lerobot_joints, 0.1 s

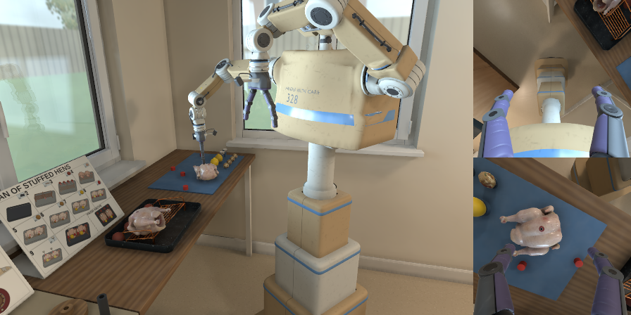R joints -21 93 -22 80 -50 11 20, 173 -644 140, -4 3 -100, 45 90 1, 122, tips 0 -70 147, 0 68 147. L joints 132 -12 -96 90 -74 41 -75, 283 -21 453, 0 0 -100, 0 -100 0, 126, tips 0 75 146, 0 -74 147. Torso joints 667. Base. Camera 894 763 659, -52 -79 -32, -83 56 -3
{"right_j1.pos": -21.5, "right_j2.pos": 93.0, "right_j3.pos": -22.2, "right_j4.pos": 80.2, "right_j5.pos": -49.6, "right_j6.pos": 11.0, "right_j7.pos": 19.9, "right_grip.pos": 97, "right_thumb_x.pos": 0.0, "right_thumb_y.pos": -70.3, "right_thumb_z.pos": 146.6, "right_index_x.pos": 0.0, "right_index_y.pos": 68.1, "right_index_z.pos": 147.1, "left_j1.pos": 131.9, "left_j2.pos": -11.5, "left_j3.pos": -95.7, "left_j4.pos": 89.8, "left_j5.pos": -74.2, "left_j6.pos": 40.7, "left_j7.pos": -74.9, "left_grip.pos": 100, "left_thumb_x.pos": 0.0, "left_thumb_y.pos": 74.6, "left_thumb_z.pos": 146.0, "left_index_x.pos": 0.0, "left_index_y.pos": -74.0, "left_index_z.pos": 146.6, "t1.pos": 667.1, "forward.pos": 0.0, "left.pos": 0.0, "turn_left.pos": 0.0}

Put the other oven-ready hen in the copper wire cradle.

{"right_j1.pos": -22.7, "right_j2.pos": 92.1, "right_j3.pos": -22.2, "right_j4.pos": 77.6, "right_j5.pos": -46.4, "right_j6.pos": 12.7, "right_j7.pos": 8.3, "right_grip.pos": 100, "right_thumb_x.pos": 0.0, "right_thumb_y.pos": -77.0, "right_thumb_z.pos": 144.5, "right_index_x.pos": 0.0, "right_index_y.pos": 76.5, "right_index_z.pos": 145.0, "left_j1.pos": 131.9, "left_j2.pos": -11.5, "left_j3.pos": -95.7, "left_j4.pos": 89.9, "left_j5.pos": -74.2, "left_j6.pos": 40.7, "left_j7.pos": -74.9, "left_grip.pos": 100, "left_thumb_x.pos": 0.0, "left_thumb_y.pos": 74.6, "left_thumb_z.pos": 146.0, "left_index_x.pos": 0.0, "left_index_y.pos": -74.0, "left_index_z.pos": 146.6, "t1.pos": 667.1, "forward.pos": 0.0, "left.pos": 0.0, "turn_left.pos": 0.0}
